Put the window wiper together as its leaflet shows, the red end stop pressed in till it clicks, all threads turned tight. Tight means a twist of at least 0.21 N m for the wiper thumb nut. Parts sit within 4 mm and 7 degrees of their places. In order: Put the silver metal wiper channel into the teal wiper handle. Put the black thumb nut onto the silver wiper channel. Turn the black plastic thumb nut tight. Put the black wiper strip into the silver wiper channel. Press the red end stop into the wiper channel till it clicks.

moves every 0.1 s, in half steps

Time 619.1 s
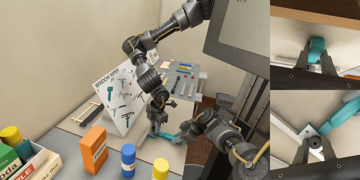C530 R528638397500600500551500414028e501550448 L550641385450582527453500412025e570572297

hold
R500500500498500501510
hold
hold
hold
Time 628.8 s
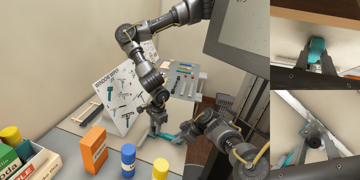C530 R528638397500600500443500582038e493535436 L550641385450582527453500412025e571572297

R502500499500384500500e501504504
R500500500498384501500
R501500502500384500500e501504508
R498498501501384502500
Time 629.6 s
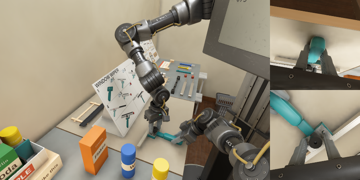C530 R528638397500600500422500438038e493534436 L550641385450582526453500412025e571572297

R500500500500384500500
R501500502500386500500
R500498500500390500500
R500500500500424500500
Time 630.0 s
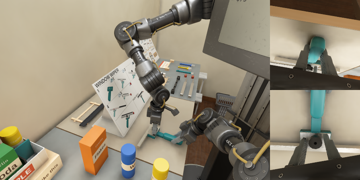C530 R528638397500600500480500402038e492532434 L550641385450583526453500412025e571572297

R500500500
R502500499500494500500
R500500500500500500462
R500500500
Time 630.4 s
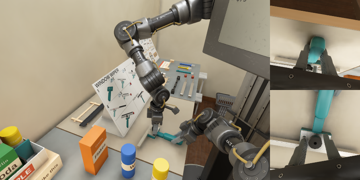C530 R528638397500600500495500400038e492532433 L550641385450582527453500412025e571572297

hold
hold
hold
hold
R500500500500504500500
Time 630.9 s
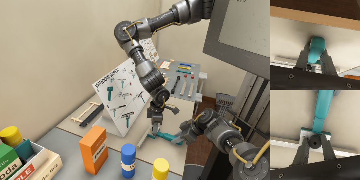C530 R528638397500600500494500400027e492532433 L550641385450582527453500412025e571572297

R500500500500540500500
R500500500500584500500
R500500500500610500500
R501500502500616500500
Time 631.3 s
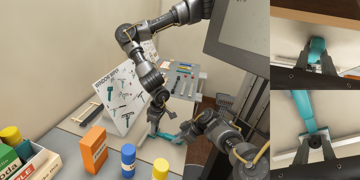C530 R528638397500600500441500419027e493535436 L550641385450583527453500412025e571572297

R501500502500616500500
R500500500499616498500
R500500500499616498500
R500500500500618500500
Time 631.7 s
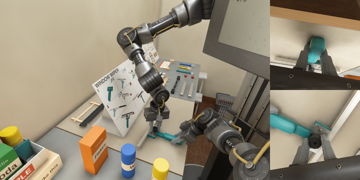C530 R528638397500600500401500488027e495539441 L550641385450583527453500412025e571572297

R500500500500616500500e506518513
R500500500500616500500
R500500500500616500500
R500500500499616498500
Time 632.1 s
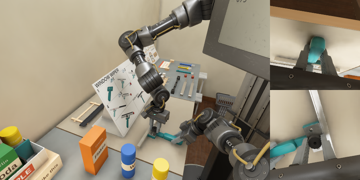C530 R528638397499600500423500564027e496543444 L550641385450583527453500412025e571572297

R501500502499616498500
R501500502499616498500
R500500500499616498500e508514512
R500500500499616498500
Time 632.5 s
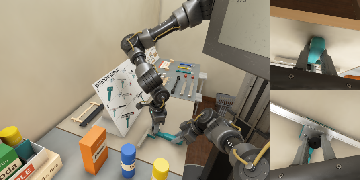C530 R528638397500600500494500600027e499547446 L550641385450583527453500412025e571572297

R500500500499614498500e500498500
R500500500500616500500
R500500500500616500500e501502504
R500500500500616500500e498496501
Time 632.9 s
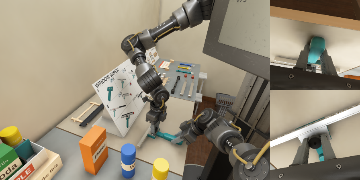C530 R528638397500600500569500573027e499548447 L550641385450583527453500412025e571572297

R500500500500614500500
R500500500500616500500e498498501
R500500500498618501500e496496499
R500500500498616501500
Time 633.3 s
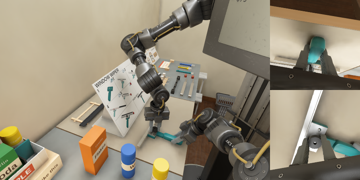C530 R528638397500600500600500500027e499547447 L550641385450582527453500412025e570572297

R500500500499616498500e501502502
R500500500499614498500e497496499
R500500500500616500500
R500500500500612500500
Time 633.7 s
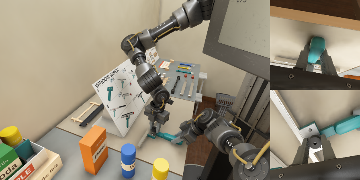C530 R528638397500600500569500428027e499548447 L550641385450582527453500412025e571572297

R500500500499576498500
R500500500500532500500
hold
hold
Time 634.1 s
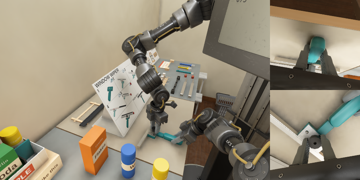C530 R528638397500600500550500414027e500550448 L550641385450582526453500412025e571572297

R500500500500500500511
hold
hold
hold
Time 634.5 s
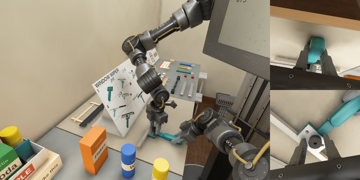C530 R528638397500600500550500414038e500550448 L550641385450582526453500412025e570572297

hold
R500500500500472500500e495490498
R500500500500430500500
R500498500500400500500
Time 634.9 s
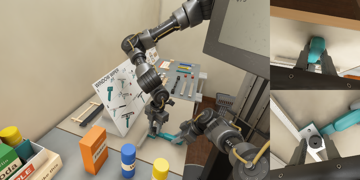C530 R528638397500600500574500433038e499548447 L550641385450582526453500412025e571572297

R502500499500390500500e488482489
R502500499500388500500
R500498500500388500500
R500498500500388500500e489480487
